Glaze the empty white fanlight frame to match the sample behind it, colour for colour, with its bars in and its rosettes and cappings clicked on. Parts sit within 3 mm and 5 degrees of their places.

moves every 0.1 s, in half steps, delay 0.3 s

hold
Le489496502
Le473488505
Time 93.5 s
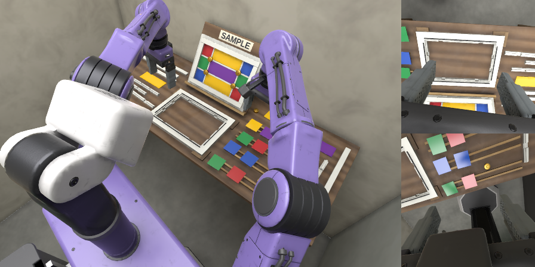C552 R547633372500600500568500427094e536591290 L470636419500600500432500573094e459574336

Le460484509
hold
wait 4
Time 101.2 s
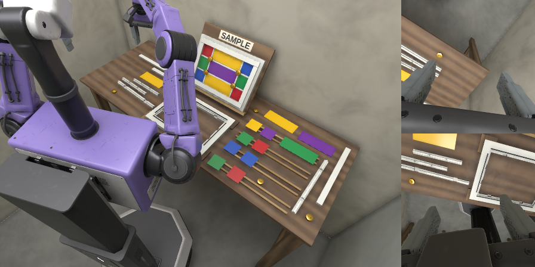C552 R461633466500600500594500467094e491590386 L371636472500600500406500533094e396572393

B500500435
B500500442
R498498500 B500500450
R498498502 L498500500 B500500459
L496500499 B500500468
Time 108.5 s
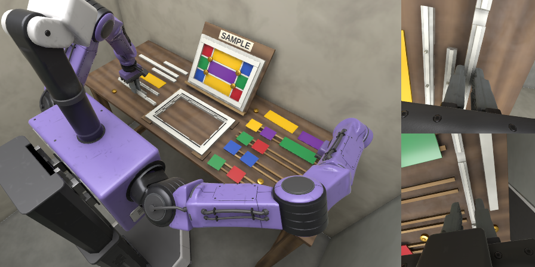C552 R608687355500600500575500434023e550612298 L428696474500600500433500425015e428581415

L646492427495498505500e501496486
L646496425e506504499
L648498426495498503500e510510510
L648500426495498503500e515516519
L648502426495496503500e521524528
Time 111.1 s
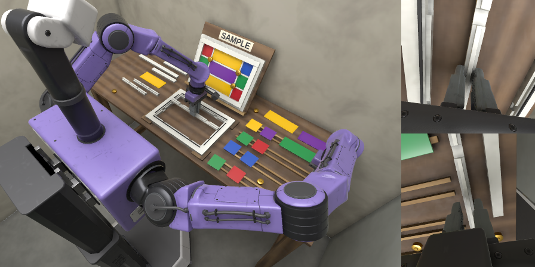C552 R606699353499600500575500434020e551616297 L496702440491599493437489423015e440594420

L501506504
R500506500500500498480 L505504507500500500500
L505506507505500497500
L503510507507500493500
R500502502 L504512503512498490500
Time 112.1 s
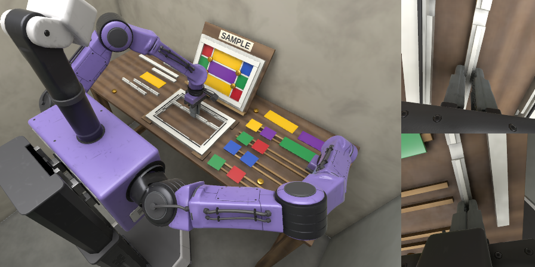C552 R605704353500600500575500434005e552617298 L497705440498600497436497423015e439594421

hold
hold
hold
R502482500 L500504500500500500515
R497464504500498500500e494490489 L502502500
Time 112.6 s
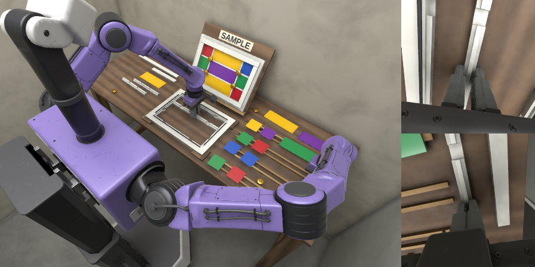C552 R605704353500600500575500434005e552617298 L497705440499600499436499423015e439593420

R474444518500490500500e489482482 L500498500
R445434534502480502500e487476481 L498488500
R413438553502468502500e485472483 L496466499
R390454569502458502500e487472492 L491446504
R374472578502452502500e491476502 L468432520
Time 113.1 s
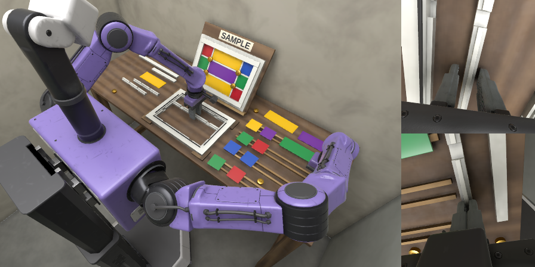C552 R602697356500600500578500438005e551615296 L497705440499600500436499423030e439593419

R367486583501448504500 L440428540
R362494584503448505500 L407440560
R360496586503448505500 L387456573500502500500e409454530
R360498586503448505500 L375474581e408464538
R362498586501446504500 L371488584500502500497
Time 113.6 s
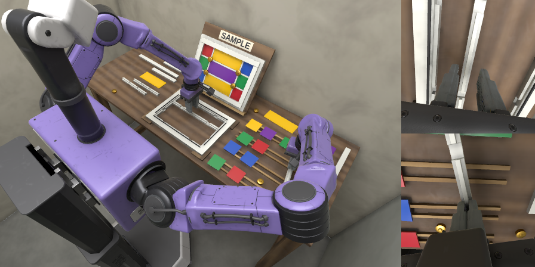C552 R579692370498600501593502464005e549610296 L488693446500600500436500423030e431585420

R362500586501446504500e498480565 L369496583
R362500586501446504500e496482575 L367500583
R360500586503448505500e495486580 L367500583
R360500586503448505500e490486588 L366500585500502500500
R360502586501448506500e486488595 L366500585
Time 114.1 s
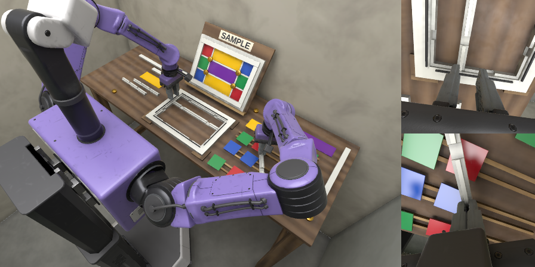C552 R556692384496600500600504494005e548606307 L467691460500600500436500423027e414580426

R360502586501446506500e481492602 L366502585
R360502588501446506500e476496607 L366502585500502502500
R360500588501446506500e471500611 L368502585
R360500586501448506500e465504613 L371500582502502502500
R360500586501448504500e458510614 L378500579
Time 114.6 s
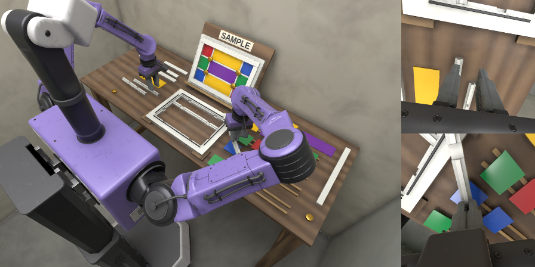C552 R529692401493600499595507531005e545603324 L441691477501600499435500424027e397580432

R360502586501448504500e452516615 L394500566
R360504586501446504500e444522614 L415500553
R362508584501448506500e439528611 L445500534
R371512580499452506500e436534604
R392520565499460504500e443536589 L488500508
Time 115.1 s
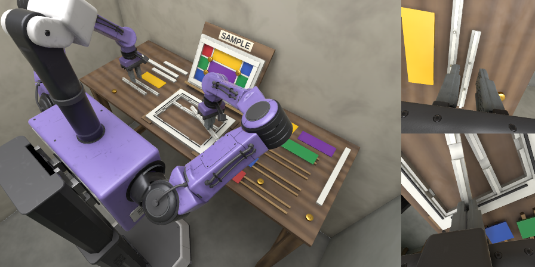C552 R506692415492600496582509557005e538605345 L422691489500600500434500425027e384582436

R416526549499470504500
R447524531502480502500
hold
R488506508
R495502503
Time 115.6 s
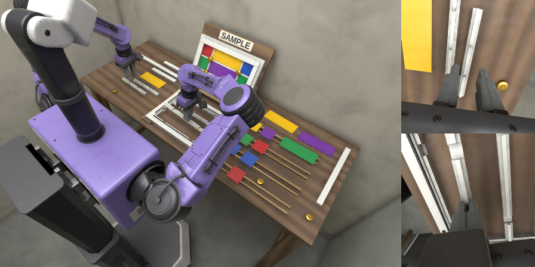C552 R487695427491599493565511575005e528610361 L418691491500600500434500425027e382583437

hold
hold
R502508502 L500522502500500500497
R504514501498500502500 L500542502
R504520501 L502560502
R504522501 L502566502
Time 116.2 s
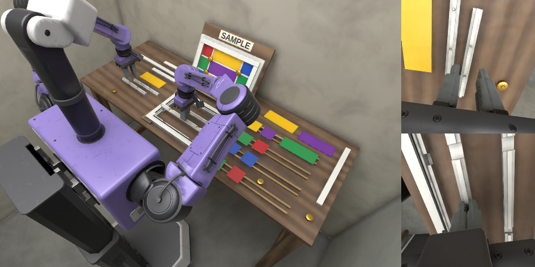C552 R485696428491599493563511577005e527611362 L418691491500600500434500425024e382583437

R504518499 L502560500500502500500
R507512495 L500552500
R505508495498500498500 L500538500
R505508495497500495500 L500528500
R500508500
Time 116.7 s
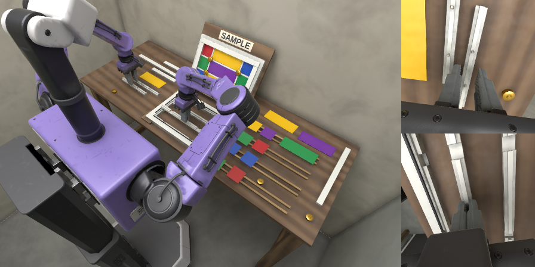C552 R486700428490599492563512577005e527613363 L418701492500600500434500425024e386587442

R500508502 L500508500500500498476
R501506504
R503504507
R503506507505500497500 L498500498
R503508507507500493500
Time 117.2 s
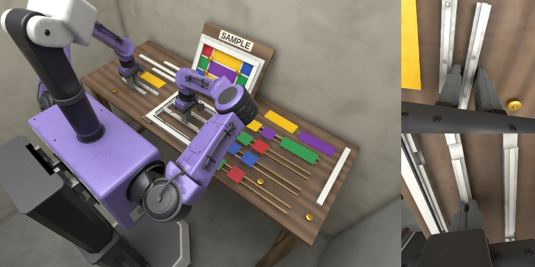C552 R487701428493599490563512577005e526613364 L418706492500600500434500425015e387589444

R502510502512500492500
R502510500514500490500
R502514500512500490500
R502510500510500492500
L502500500
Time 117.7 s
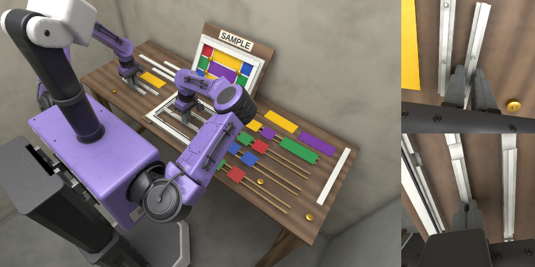C552 R487702428496600495564507577005e525612364 L418706491500600500434500425015e386589444

R502504500 Le494504501
hold
hold
hold
hold
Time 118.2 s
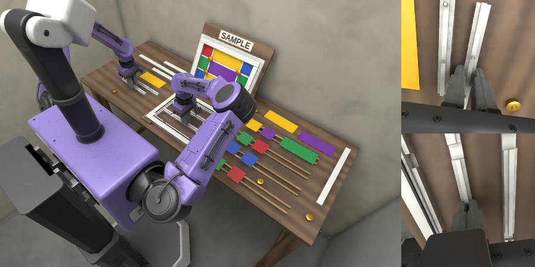C552 R487703428499600499564501577005e524611364 L418706491500600500434500425015e386589444

hold
hold
L502500500
L504500501
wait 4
R502504500500500500515 L500482502
R502502500 L502462498
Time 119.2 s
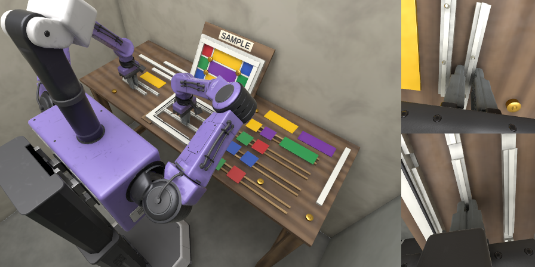C552 R487703428500600499564501577005e524611364 L418706491500600500434500425015e386589444

R502498500 L514438490500510502500
R500488500 L529424477498522502500
R500468498 L545430464498534502500e492470468
R506452491500500500506e512478480 L557446454496544501500e496478477
R524442468e528468456 L565468447495550503500e504488489
R545442441500500500508e548462430 L569484446495554503500
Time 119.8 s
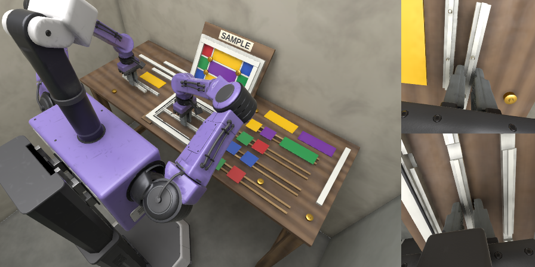C552 R487702428500600499564501577020e525610364 L421696489500600500428500431015e385585439

R567454413 L571492444495554503500
R581468395500500500507 L574496442498554502500
R587482384 L572498440498554502500
R589492380500500500507e568486374 L572498442498556502500
R590496378e565498368 L571498444497556504500
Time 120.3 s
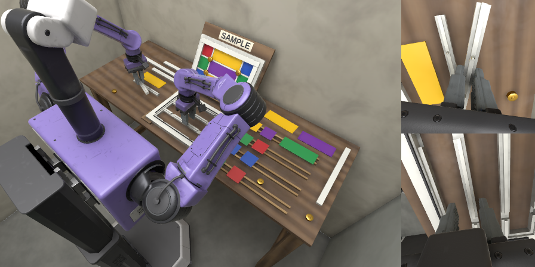C552 R493694420500600500564500577041e532604351 L432692481498600498411497455015e387583438

R590500378498500500507e560506363 L571500444497556504500
R590500376e551514357 L572500442497554504500
R592502377498500500507e542522351 L572500442497554504500
R592500379e535532344 L572500442497554504500
R590502378498500500507e526544340 L571500444499554504500
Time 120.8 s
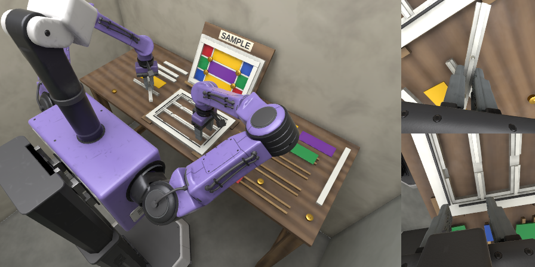C552 R510692399500600500564500577055e544602327 L445692470495600498401494489015e394583438

R585502384e515554342 L571500444499554504500
R580502389498498500503 L571500444499554504500
R567502405 L572500442499556504500
R555502425 L571502444500556502500
R535502452 L569510446500554502500e553518500
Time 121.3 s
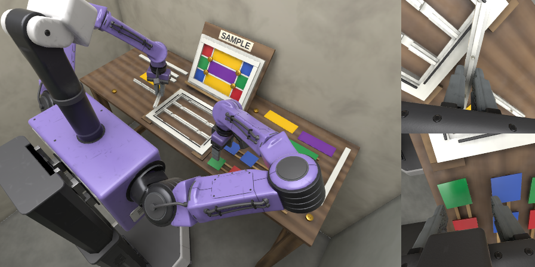C552 R528692375500600500564500577072e549610298 L460692459491600499404491526015e403585438

R519502473 L564518449500550502500e553520502
L555530457500542502500e552524506
L541536467500532502500e546524504
L526530478
L512520488500510500500
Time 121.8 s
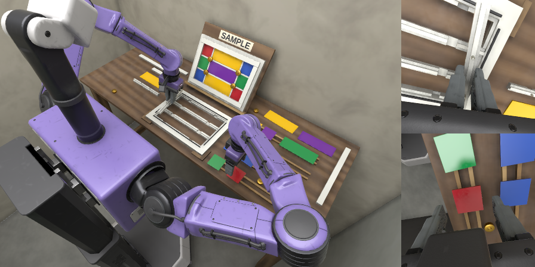C552 R535692365500600500563500578072e548618285 L472693450489599502417489554015e413588438

L505508495
hold
hold
hold
hold
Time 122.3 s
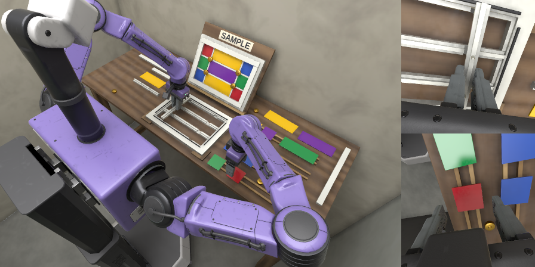C552 R535692365500600500563500578072e548618285 L476698447489599504423489563015e417590438

L498500500
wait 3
L500506500
L500514502
L500522502
L500524502
L501518504
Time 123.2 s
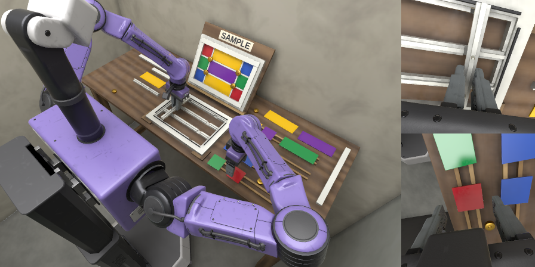C552 R535692365500600500563500578072e548618285 L476699447489599504423489563015e417590439

L505512507502500498500
L505508507505502497500
L504508503507502493500
L500508500
L500506498
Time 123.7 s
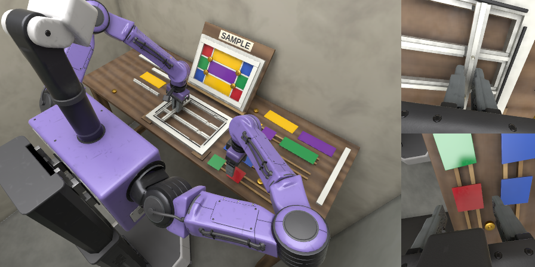C552 R535692365500600500563500578072e548618285 L476702447489599505424489563015e419592439

L503504494
L505504493
L505506493497500495500
L505508495493500493500
L502510498492500488500
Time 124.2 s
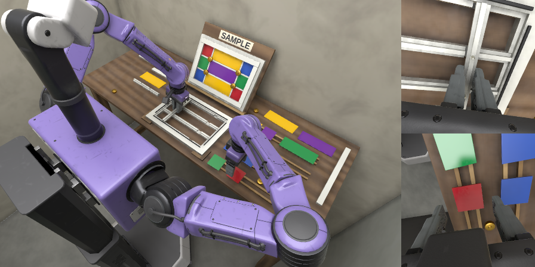C552 R535692365500600500563500578072e548618285 L476703447492599507424489564015e420591438

L502512498490500486500
L502512500490500488500
L500510500492500490500
R500500498 L502506500
hold
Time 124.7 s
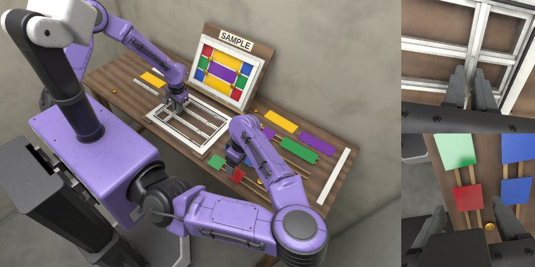C552 R535692365500600500563500578072e548618285 L476705447498600503423496564015e417592441

hold
hold
hold
L500502500500500500515
L500500500
L500498500
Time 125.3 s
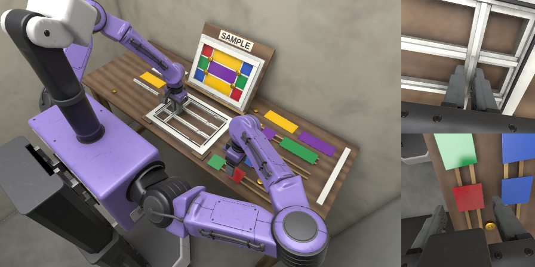C552 R535692365500600500563500578072e548618284 L477705447500600500423500564015e415593442

L500488500
L498468500e480490500
L495446503500504500500
L485430514500514500500
L473424527500528500500
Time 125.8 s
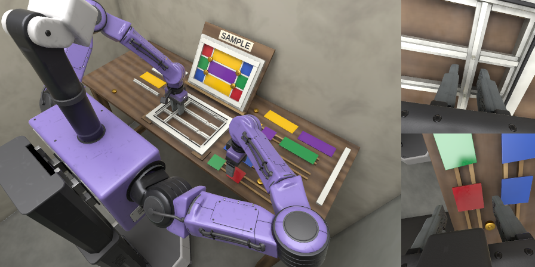C552 R535692365500600500563500578072e548618284 L477704447500600500423500564030e415593442

L461438537500540500500
L453458546500548500500
L450476550500552500500
L448490551500554500500e429526534
L448496551500554502500e431532534
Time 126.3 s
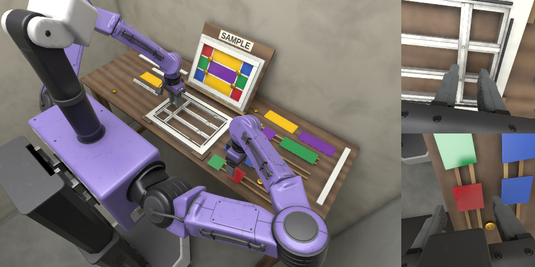C552 R535692365500600500563500578072e548618284 L472692451500600500434500576030e403590444

L448500551500554502500
L448500551500554502500
L448500551500554500500
L448500551500554500500
L448500551500554500500
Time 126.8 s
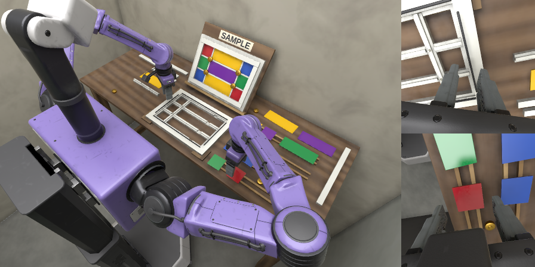C552 R535692365500600500563500578072e548618284 L463691460500600500461500592030e390595449

L448500551502554500500
L448500551502554500503e439540513
L448500551502554500500
L448500551500554502500
L447500553500554502500
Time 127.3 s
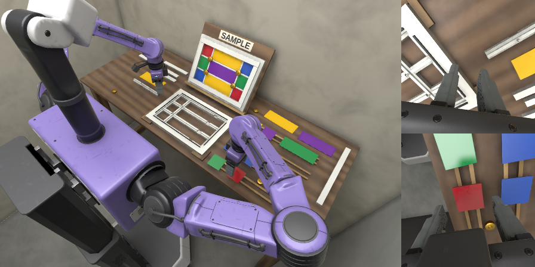C552 R535692365500600500563500578072e548618284 L454691469501600500495500600030e378601452

L447500553500554502500
L448500551500554500500
L448500551500554500500
L448500549500552500500
L451500546500550500500
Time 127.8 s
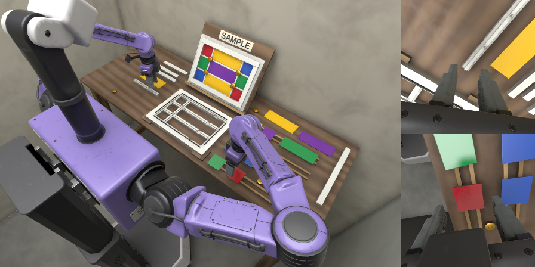C552 R535692365500600500563500578072e548618284 L444691479500600500529500596033e368608454

L458500541502542500500e467534500
L468500533502534500500
L478502520502522500500
L488500512
hold
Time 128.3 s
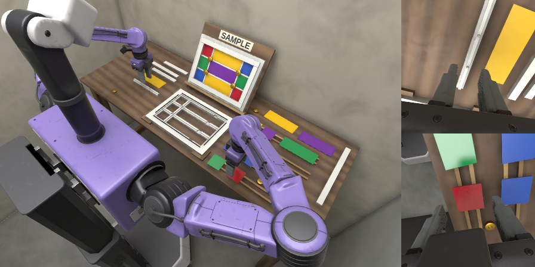C552 R535692365500600500563500578072e548618284 L435691488500600500559500581033e361615453

hold
L500500500
hold
L500504500
L500518500
L500534500500500502497
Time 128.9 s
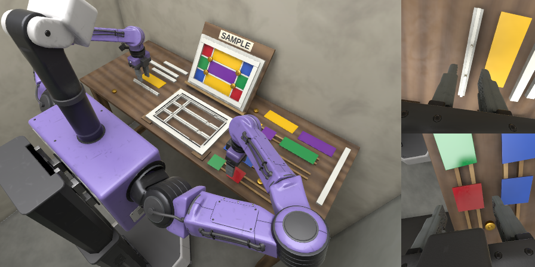C552 R535692365500600500563500578072e548618284 L433691490500600500563500577033e360616453

L500548500
L500556500
L500554500
L500550500500502500500
L500542500
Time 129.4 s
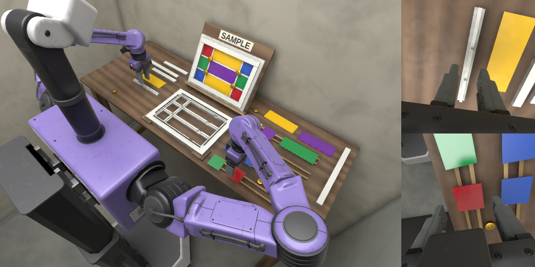C552 R535692365500600500563500578072e548618284 L433697490499600500563500577030e362617454

L500534500
L500526500
L500518500
hold
L500506500500500500470
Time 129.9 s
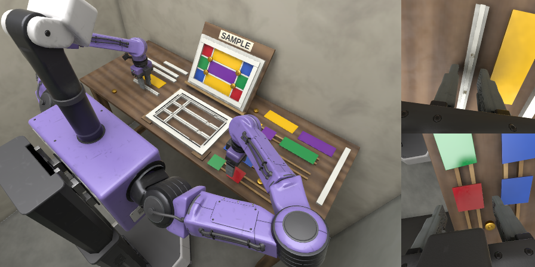C552 R535692365500600500563500578072e548618284 L433705490499600500564501577030e363619456

hold
hold
hold
L500482500
L504462499500502500500e489496494
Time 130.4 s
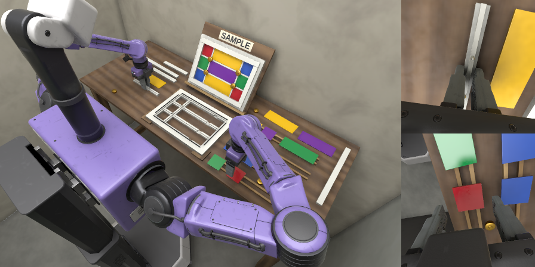C552 R535692365500600500563500578072e548618284 L433706490499600500564501577015e364619456

L517436485500510500500
L535422466498522500500
L557428445498534502500
L574446430496546501500
L584468420495552503500
L589484417496554501500e569474511
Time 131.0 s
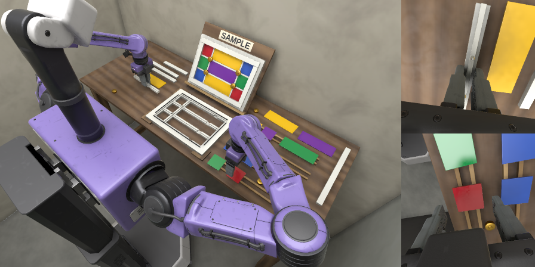C552 R535692365500600500563500578072e548618284 L437696486500600500570501571015e364616455

L589492415496556501500e575478512
L589496415496556501500e579484511
L589498413496556501500e584486509
L589500413498556502500
L589500413498556502500
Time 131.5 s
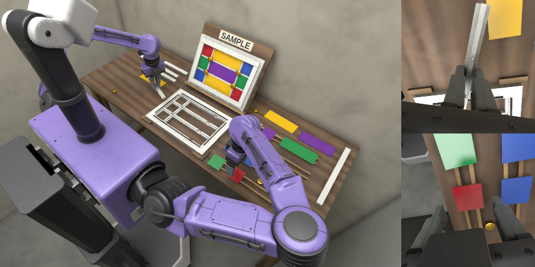C552 R535692365500600500563500578072e548618285 L454692470497600498591504541015e377610457

L589500413498556502500
L589500413497556504500
L589500413497556504500e601500490
L589500413497556504500e602508488
L591500415498556502500
